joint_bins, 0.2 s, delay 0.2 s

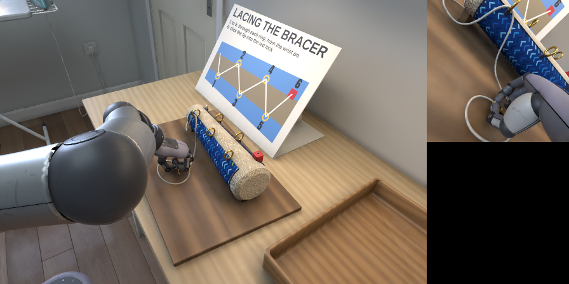R joints 116 48 52 123 56 73 -72, 482 -147 9, 0 0 -100, 90 -44 0, 0, tips 15 34 90, 15 48 91, 5 37 58, -8 34 52. Torso joints 655. Base. Camera 208 -573 509, 52 57 -63, 74 -67 1

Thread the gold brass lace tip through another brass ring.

133 129 130 128 134 130 124 0 128 128 128 128 128 128 128 128 128 128 129 127 128 128 128 128
